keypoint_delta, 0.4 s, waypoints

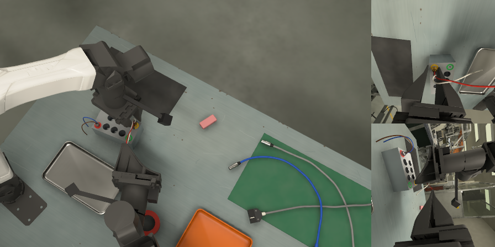R -140 839 255, 12 11 99, 1 -99 11, 0. L -125 898 338, -1 100 0, -59 -1 -81, 22. Camera 962, 0 94 35, 100 0 0

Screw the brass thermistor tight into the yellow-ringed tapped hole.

R501500500498499500498499500 L498500498509499511492499488
